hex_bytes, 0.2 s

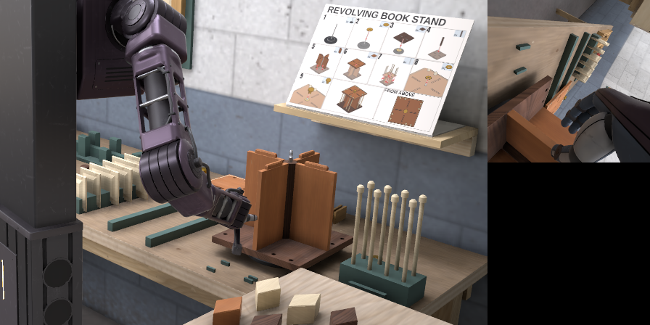R 41 558 1534, 63 31 72, -77 13 62, 24, tips 13 21 104, 18 58 105, 3 58 106, -10 58 102, -23 59 92. Base. Camera 696, 2 27 96, 100 -6 0

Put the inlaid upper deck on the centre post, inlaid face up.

81A7FD7B37F98517FEB36800800800800800800800800800800800800800800800800800800
